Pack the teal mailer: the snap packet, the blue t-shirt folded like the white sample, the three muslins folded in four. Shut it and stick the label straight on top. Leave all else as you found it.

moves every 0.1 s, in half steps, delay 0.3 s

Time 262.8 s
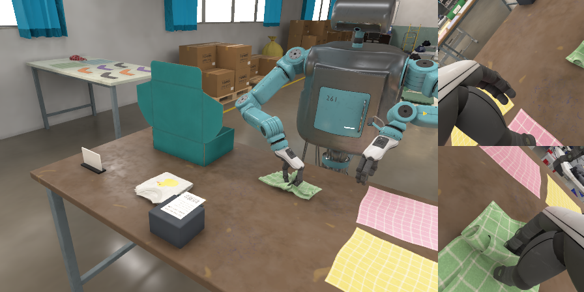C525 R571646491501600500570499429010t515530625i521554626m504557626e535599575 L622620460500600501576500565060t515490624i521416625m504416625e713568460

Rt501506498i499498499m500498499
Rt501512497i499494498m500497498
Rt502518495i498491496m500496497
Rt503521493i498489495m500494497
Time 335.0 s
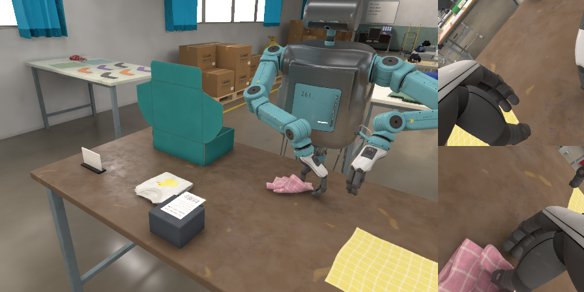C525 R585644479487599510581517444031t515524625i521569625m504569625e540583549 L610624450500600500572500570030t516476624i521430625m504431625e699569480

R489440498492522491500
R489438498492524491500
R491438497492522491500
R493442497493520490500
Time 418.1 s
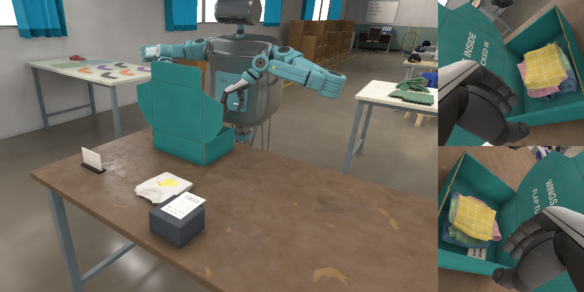C525 R444597598486599492548499412026t515526624i521567625m504567626e402559684 L516597553498599484599500490026t515474624i521433625m504433626e609563539

R494500492 L494500492 B495500500
R492500488 L494500487 B493500500
R493500486 L493500486 B492500499
R492498484 L491500487 B491499499
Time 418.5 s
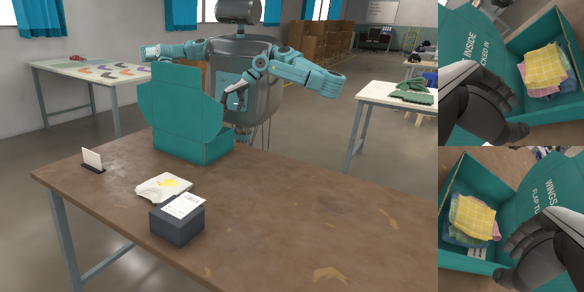C525 R444597598486599492548500412026t515526624i521567625m504567626e403560684 L516597552498599484599500489026t515474624i521433625m504433626e609563539

R490500482 L489500483 B490499500
R487500480 L488500479 B489500500
R488500479 L488500479 B488500499
R486500476 L487500477500498500500 B487500499
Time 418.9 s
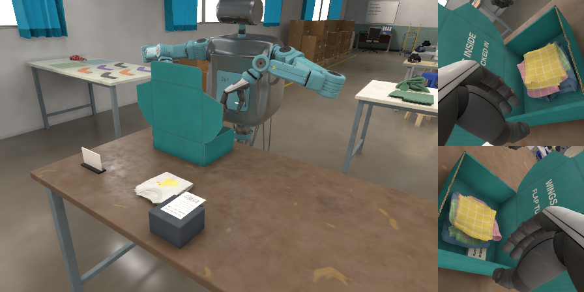C525 R444597598486599492547500412026t515526624i521567625m504567626e404560685 L516597552498599484599500489026t515474624i521433625m504433626e609564541

R483500475 L486500476 B486500500
R483500475 L485500474 B486499500
R486498473e500496478 L485500474 B485499499
R484500472 L484500472 B484500499
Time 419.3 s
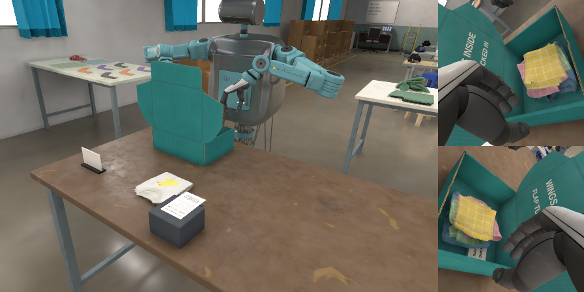C525 R444597598486599492547500412026t515526624i521567625m504567626e407561686 L516597552498599485599500490026t515474624i521433625m504433626e610564545

R484500472 L484498472 B484500499
R484500470 L484500472 B484500499
R481500469 L482500471 B484499499
R480500470 L482500471 B483499500
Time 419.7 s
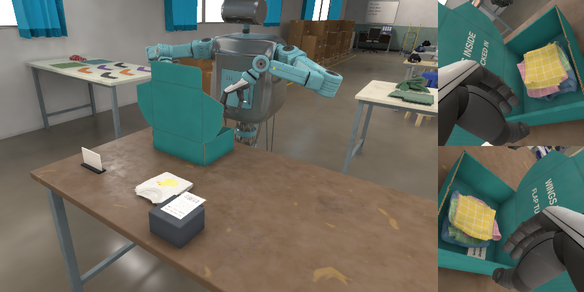C525 R444597598486599492547500412026t515526624i521567625m504567626e411561687 L516597552499599485599500490026t515474624i521433625m504433626e610565549

R482498471500500500500 L482498471 B483499500
R482500471 L485500471 B484500499
R484500470 L484500472 B484500499
R482502471 L482502471 B484500499
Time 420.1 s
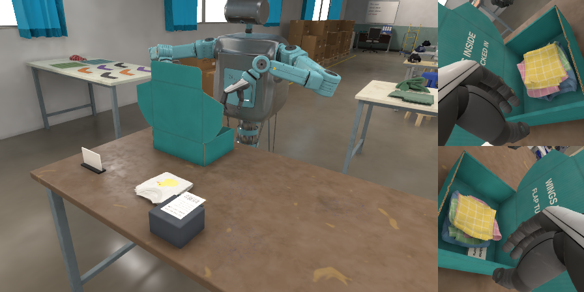C525 R444597598486599492547500412026t515526624i521567625m504567626e415562689 L516597553498599485599500490026t515474624i521433625m504433626e610565554

R485500474 L483500473 B484499500
R485500474 L485500474 B485499500
R485500474 L486500476 B486500499
R485500474 L486500476 B487500499
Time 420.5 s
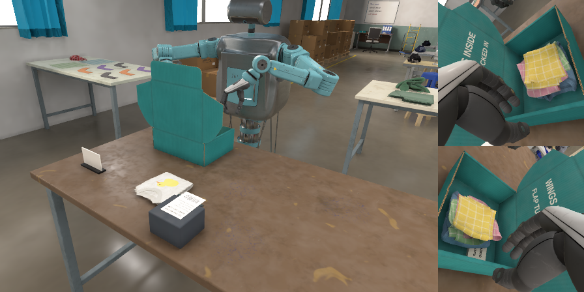C525 R444597598487599493547500412026t515526624i521567625m504567626e419562690 L516597552498599485599500489026t515474624i521433625m504433626e610566559

R487500477 L488500476500498500500e487492495 B487500500
R488500479500498500500 L486500480 B488500500
R487500482 L489500484 B489500499
R490498482e503492486 L490500482 B491499499
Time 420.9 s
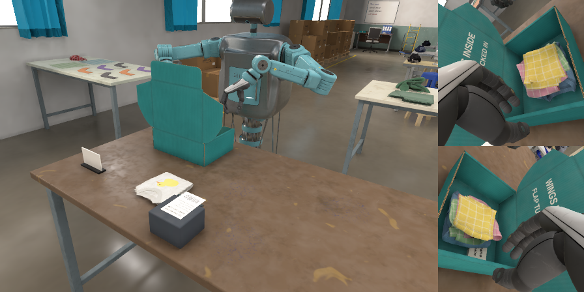C525 R444597598486599493547500412026t515526624i521567625m504567626e424563690 L516597553498599485599500489026t515474624i521433625m504433626e609566564

R491500484 L491500484 B492499500
R491500487 L491500487 B493500500
R493502490 L493500490 B494500500
R496500491 L496500491 B495500500
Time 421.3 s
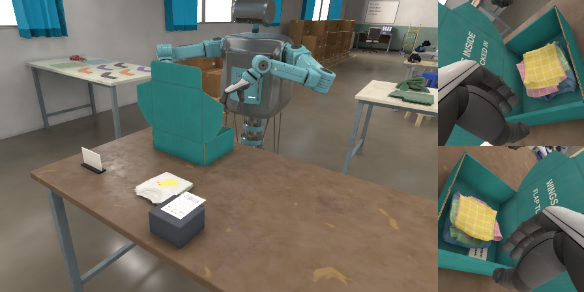C525 R444597598487599493547500412026t515526624i521567625m504567626e427562691 L516597553499599485599500490026t515474624i521433625m504433626e609565567

R495500493 B496500500
L498500497
hold
L499500498
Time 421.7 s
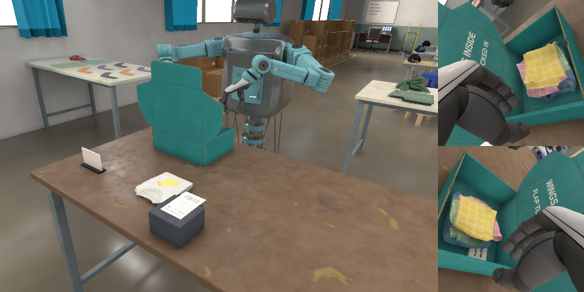C525 R444597598487599493547500412026t515526624i521567625m504567626e429562691 L516597553499599485599500490026t515474624i521433625m504433626e609565569

hold
R500500500
hold
hold
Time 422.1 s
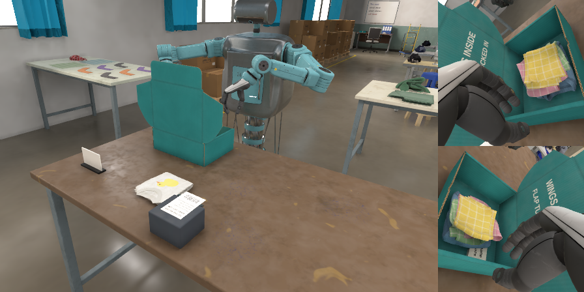C525 R444597598487599493547500412026t515526624i521567625m504567626e429562691 L516597552499599485599500490026t515474624i521433625m504433626e609565569

R491496501492490506500t500494500i500506500m500506500 L502496492492510506500t500505500i500494500m500495500
R484492501482482513500t500493500i500507500m500507500 L505494482482520513500t500507500i500492500m500493500
R481492504479478515500 L506492481478524513500
R481494504479478515500 L506492481478524513500
R480494502480478516500 L505492479479524515500
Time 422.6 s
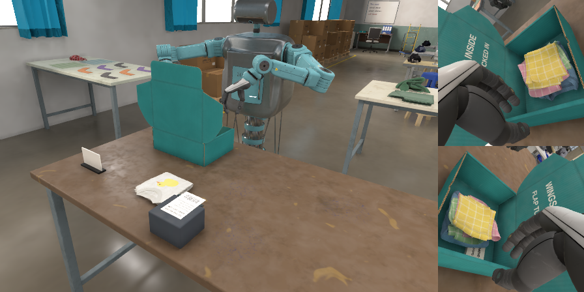C525 R443596598484598488551498414031t515524624i521570625m504570626e429562692 L516596551495598481599502485030t515476624i521431625m504430626e609565569

R478492500480478516500 L507494478479522515500
R481492501479476515500 L507492478479522515500
R480494502479478515500 L506492477479524515500
R480494502479478515500 L504494478478524513500
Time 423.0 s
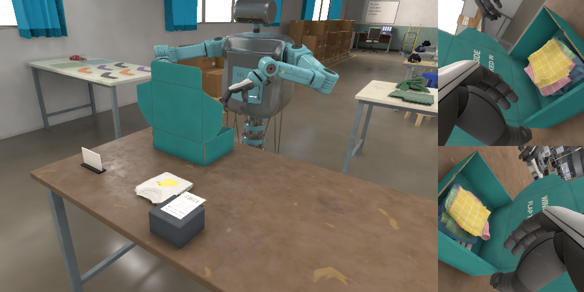C525 R438595598476592470565492425039t515520624i521574625m504574626e428564698 L517595546480592467594509467040t515480624i521426625m504426626e614567570

R478494500479478515500 L505494479478524513500
R478494500479478515500 L507494478478524513500
R478494500480478516500 L506494477479524515500
R480494502480476516500 L504494478479524515500
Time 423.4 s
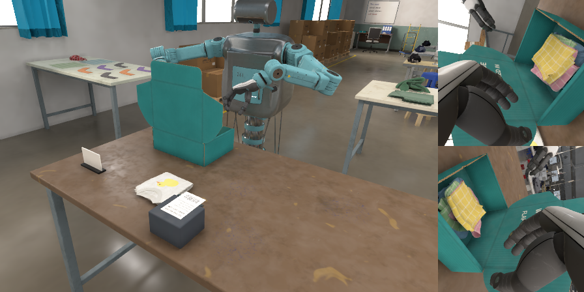C525 R434593597473583451578489438040t515520624i521574625m504574626e428566703 L517593541465583458586511450040t515480624i521426625m504426626e618568572

R477494502479476515500 L506494477478522513500
R477496502479478515500 L506494477478522513500
R478496500480478516500 L504494478479524515500
R478494500480478516500 L504496478479524515500
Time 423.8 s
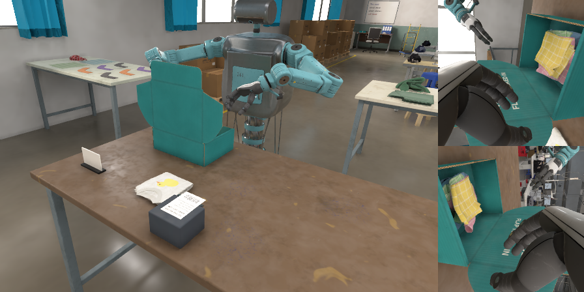C525 R430591597474572435588490454040t515520624i521574625m504574626e428569706 L518591536448572453574511434040t515480624i521425625m504426626e620571573

R478494500479478515500 L506494477476524514500
R477494499479478515500 L506494477476524514500
R478494496479478515500e503506486 L503494476479522515500
R477500484484486511500 L492500471484514511500
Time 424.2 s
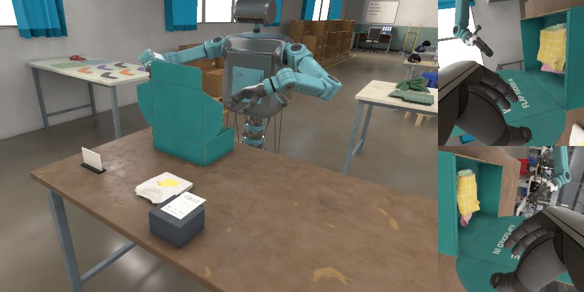C525 R425589597479558421595494470040t515520624i521574625m504574626e429572706 L519589532433558453561506421040t515480624i521425625m504426626e620574574

R478502472487496506500 L478504469490504510500e467502494
R479502463488500504500 L472502466492500510500e464500493
R479502463487500502500 L473502468494500512500
R479504463487500502500 L473504468494500512500
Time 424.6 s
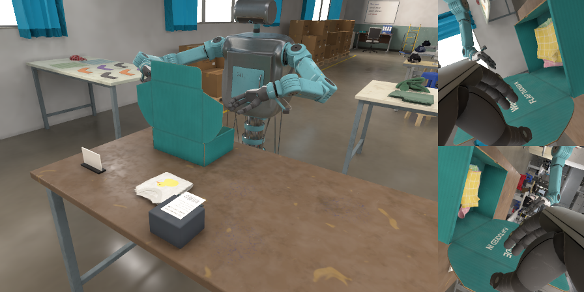C525 R420588594485545412599500483040t515520624i521574625m504574626e430575704 L518588526422545456550500413040t515481624i521425625m504426626e615577574

R479504466490502502500 L474504469494498509500
R488502479494502502500 L485500481496498505500
R495500493 L495500493
hold
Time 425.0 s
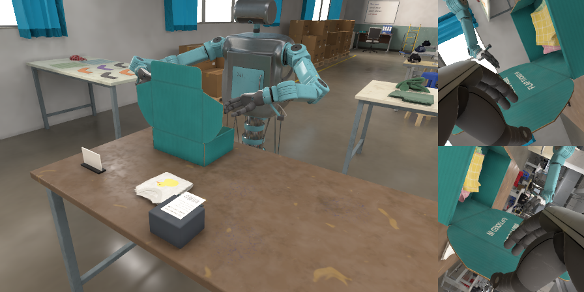C525 R416588586484536408599500483040t515520624i521574625m504574626e432577695 L511588519419536454549500413040t515481624i521425625m504426626e607578573

hold
R492502489500494500500t500498500i500502500m500501500 L490502490500506500500t500502500i500499500m500499500
R486502476500490500500 L482502478500510500500
R482500467500488500500 L476500473500512500500
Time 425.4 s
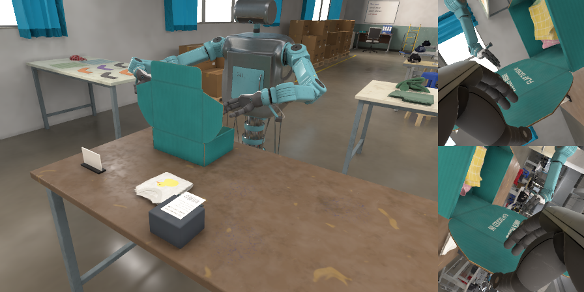C525 R415588584483534408598500482040t515520624i521574625m504574626e433577692 L510588517419534453550500413040t515481624i521425625m504426626e603578572

R486500469500490500500 L478500476500510500500
R500498478500494500500 L480500492500506500500
R510500486 L482500505
R516502489 L482500510
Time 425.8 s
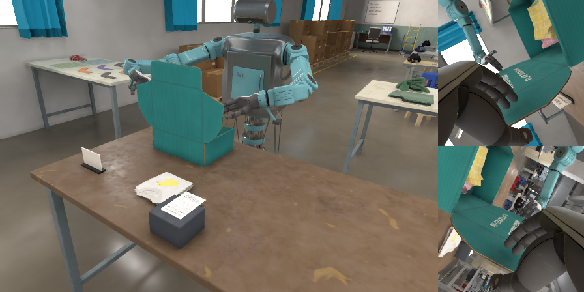C525 R412589579490534407599500490043t515518624i521576625m504575626e435573682 L506588513415534459544500410042t515482624i521425625m504425626e593573571

R518502487 L484500511
R516502489 L484502511
R515500490 L485500510
R512500496500508500500 L492500510500492500500
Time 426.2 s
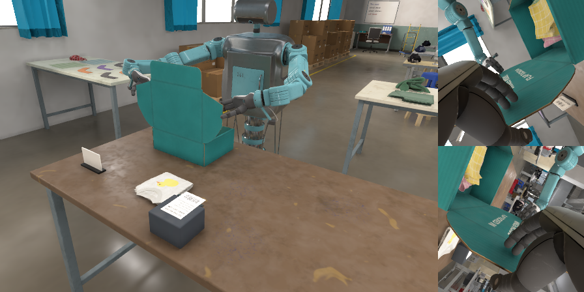C525 R415589576492534406600500491043t515518624i521576625m504575626e438570676 L502588514415534460542500409042t515482624i521425625m504425626e586570571

R511500505500516500500 L501502512500484500500
R514500510500520500500 L505500514500480500500m500499500
R514500510500522500500e484520557 L506498515500478500500t501499500e559524505
R513500508500526500500 L504500517500474500500e559516505
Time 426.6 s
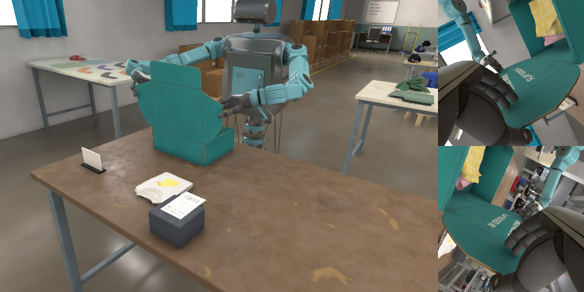C525 R417589574488534407599500487044t515517624i521576625m504575626e437573677 L500589516416534457546500411043t515483624i521425625m504425626e588573572

R516500509500528500500t501502501 L503500518500472500500
R517500510500528500500 L502500520500472500500
R517500507500528500500t501503500m500500499 L501500519500472500500t501498500
R517500507500528500500t501504500 L501500519500472500500t501497500m500501500
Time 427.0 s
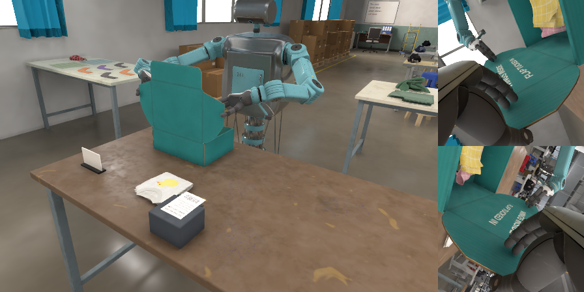C525 R419589576472535411595500470045t515516624i521576625m504576626e434577690 L501589519426535443561499421044t515483625i521425625m504424626e601578573

R519500506500528500500t501505500 L500500517501472502500
R521500505499528498500t501505499 L498500518501472502500
R521498502499526498500t501506499 L496500519501472502500t501495499
R520498501500528500500m500499501 L495498521500472500500
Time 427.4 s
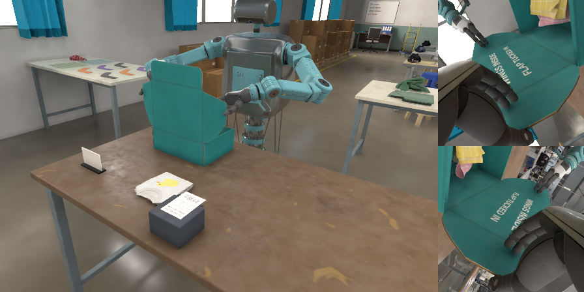C525 R422589579454535418587501451046t515515625i521576625m504576625e431576698 L502589522439534429576499435045t515484625i521425625m504424625e610578573

R517498500500528500500t500504500i500499500m500501501 L494498516500472500500t501494499
R510498500499520498500t500508499i500496499m500499500 L497498509501480502500
Rt500503500i500499500m500499500 Lt500494499
Ri500501500m500499500 Lt500494500
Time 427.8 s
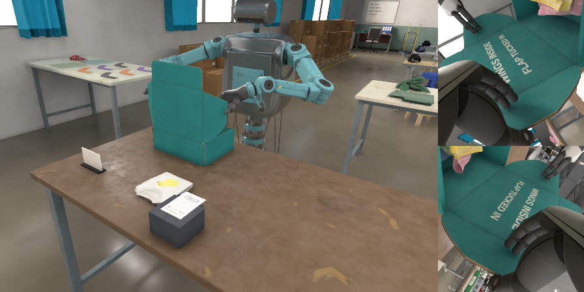C525 R426589580439534429576501435045t516516625i521576625m504576625e431576700 L502588526454534418587499451045t516484624i521425625m504425625e613579574

hold
Rt499503500m500501500 Lt500494500
hold
Rt499504499 Lt499495499
hold
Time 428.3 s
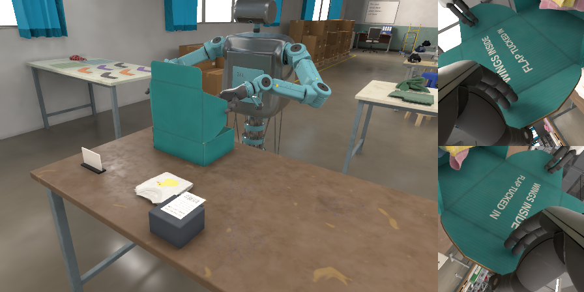C525 R426588580435534432572500431044t516516625i521575625m504575625e433581699 L502588527458534415590500456043t516482624i521425625m504425625e611583576

R500500500t500502499i500498500m500497500 L498500501t499498500i500503500m500503500
R508500504t500503500i500499500m500499500 L501500509t500497500i500502500m500501500
R517500510502500499500t500508499i500496499m500498499 L504500519502502499500t500492499i500505499m500503499
R522500511502498499500t501515498i500493499m500497499 L503502525t501485498i500507499m500503499
R525500507t501517497i500491499m500496499 L498500526500502500500t501483497i500508499m500504499
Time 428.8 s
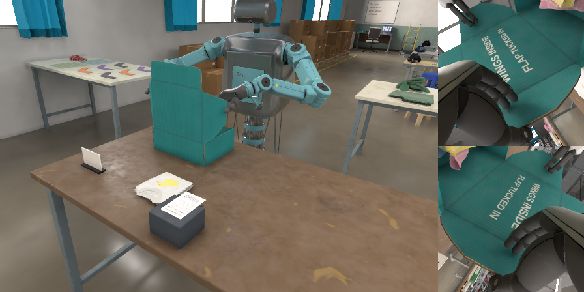C525 R426588580435534432572500431045t515516624i521575625m504576625e433581699 L502588527458534415590500456041t516481624i521425625m504425625e611583576

R524500503500498500500i500494499 L494500526500502500500t500485497i500508499m500505499
R526502502t500512498i500494499m500495500 L492502527502502499500t499505501i500496501m500499501
R527502501502498499500t499492502i500506501m500501501 L491502526502502499500t499510502m500498501
R526502499t499489503 L490502524t499512502
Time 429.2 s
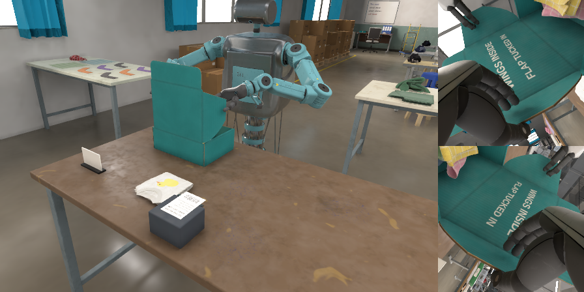C525 R431588582436534431573500432030t516525623i521568624m504572624e434582700 L503588532457534416589500455027t516473623i521433624m504429624e612584576

R525500497500498500500t499488503 L490502521500502500500t499507500
R524500496t499494501 L489502522t499502500i500499500
R524500496500498500500 L486500522499502498500t500499500
R524500493t500501499 L483500521499502498500t500497500
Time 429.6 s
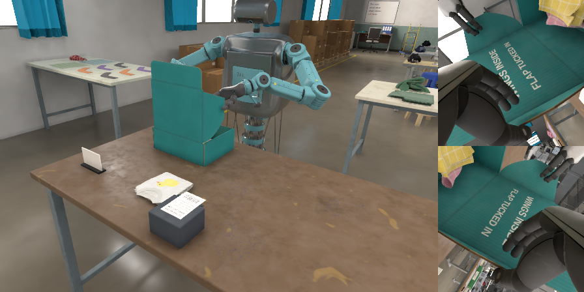C525 R437588582437535430574500433033t515523624i521570625m504571625e434584700 L501588537456534417588500453036t515480625i521429625m504429625e611586577

R523502491500498500500t500503499 L484500519500502500500t500495500
R523502491500498500500t500505499 L484502519t500494500
R522502490500498500500t500506499 L483502517500502500500t500493500
R518502490500498500500t501507499 L483502514502504499500t500493499
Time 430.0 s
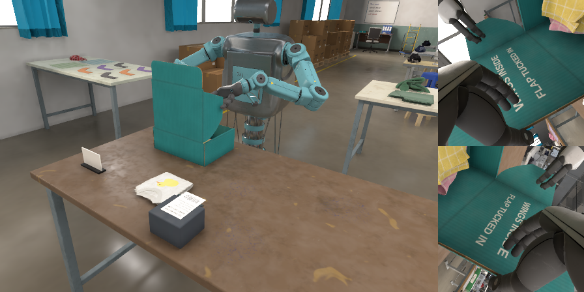C525 R442588581438534429575500434042t515515625i521572625m504572625e436586698 L498588542455534417588500452041t515485625i521428625m504428625e609588578

R513500491t501507499 L487500509t501493499
R510500493500498500500t501507500 L490500507
Rt501506500 Lt501495499
R502502499t501506500
